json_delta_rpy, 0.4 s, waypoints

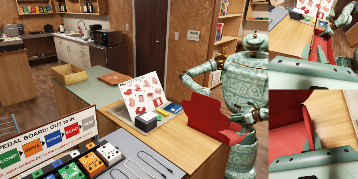R 524 -124 24, 51 6 -86, 9 -100 -2, 9. L 572 160 206, 10 -85 -51, -99 -13 3, 25. Base. Camera 1557 581 814, -53 -74 -42, -81 59 -2

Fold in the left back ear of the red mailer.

{"right": {"position": {"x": 1.4, "y": -1.4, "z": -5.6}, "rotation": {"roll": 0.1, "pitch": -0.8, "yaw": 0.0}, "grip": 0.00}, "left": {"position": {"x": 4.1, "y": 52.2, "z": -28.9}, "rotation": {"roll": 0.3, "pitch": 18.7, "yaw": 16.2}}, "base": {"forward": 0.2, "left": -0.1, "turn_left": 0.0}}
